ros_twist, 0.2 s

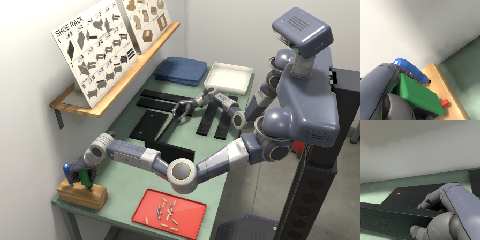R 560 -272 50, 18 82 -54, 97 -6 23, 9, tips 15 38 124, 20 63 125, 3 61 125, -13 59 121, -28 59 110. L 735 326 156, 0 0 -100, -100 -1 0, 36, tips 15 -22 123, 20 -73 125, 4 -73 125, -12 -70 122, -28 -72 109. Base. Camera 131 1002 1093, 24 -75 -62, -95 -31 0

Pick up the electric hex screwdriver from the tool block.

right_twist: {linear: {x: 0.000, y: 0.000, z: 0.000}, angular: {x: 0.00, y: 0.00, z: 0.00}}
right_gripper: {position: 0.000}
right_thumb: {thumb_x: 0.000, thumb_y: 0.000, thumb_z: 0.000}
right_index: {index_x: 0.000, index_y: 0.000, index_z: 0.000}
right_middle: {middle_x: 0.000, middle_y: 0.000, middle_z: 0.000}
right_ring: {ring_x: 0.000, ring_y: 0.000, ring_z: 0.000}
right_little: {little_x: 0.000, little_y: 0.000, little_z: 0.000}
left_twist: {linear: {x: 0.000, y: 0.000, z: 0.000}, angular: {x: 0.00, y: 0.00, z: 0.00}}
left_gripper: {position: 0.021}
left_thumb: {thumb_x: 0.001, thumb_y: -0.005, thumb_z: -0.003}
left_index: {index_x: -0.002, index_y: 0.031, index_z: -0.021}
left_middle: {middle_x: 0.004, middle_y: 0.034, middle_z: -0.012}
left_ring: {ring_x: 0.000, ring_y: 0.024, ring_z: 0.000}
left_little: {little_x: 0.000, little_y: 0.024, little_z: 0.000}
cmd_vel: {linear: {x: 0.000, y: 0.000}, angular: {z: 0.00}}
